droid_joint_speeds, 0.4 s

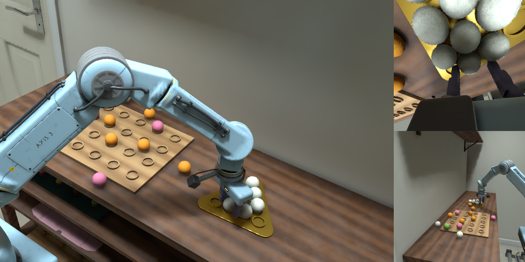R joints 29 44 -17 86 -2 61 -40, 511 -367 35, 1 0 -100, -44 -90 0, 48. Torso joints 437. Base. Camera -147 -617 758, 71 38 -59, 52 -85 8

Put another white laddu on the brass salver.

[-0.04, -0.14, 0.00, -0.01, -0.11, 0.17, -0.06, 0.33, 0.000, 0.000, 0.000, 0.000]
